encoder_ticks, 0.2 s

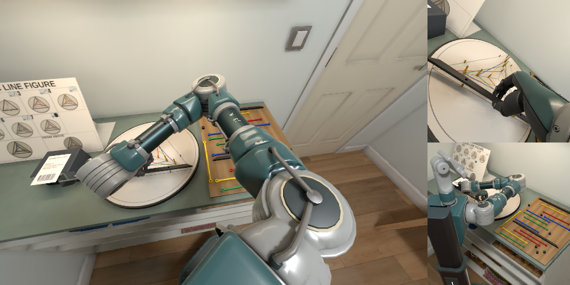R joints 86 28 -98 123 51 -110 127, 463 -46 61, 4 -4 -100, 81 -58 6, 7, tips 15 35 124, 24 57 125, 7 57 125, -10 40 62, -21 38 55. Torso joints 632. Base. Head -45 51. Camera 107 -56 527, 44 -44 -78, -71 -71 0
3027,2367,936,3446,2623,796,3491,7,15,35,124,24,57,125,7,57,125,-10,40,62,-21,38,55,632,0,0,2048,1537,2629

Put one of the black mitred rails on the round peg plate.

3041,2366,915,3447,2630,810,3503,0,17,50,119,23,50,122,6,52,122,-10,40,62,-20,38,55,631,0,0,2048,1538,2629
